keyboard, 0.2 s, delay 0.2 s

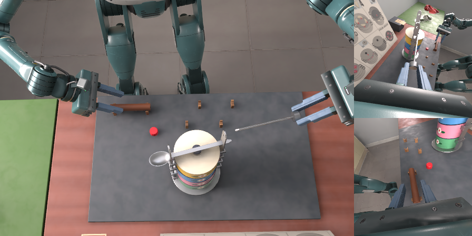R -194 936 430, 79 62 0, 0 0 -100, 40. L 242 758 311, -79 58 -19, -23 0 97, 21. Base. Camera 1004, -3 93 38, 100 3 0

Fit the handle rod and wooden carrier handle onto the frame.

L> a1 x21
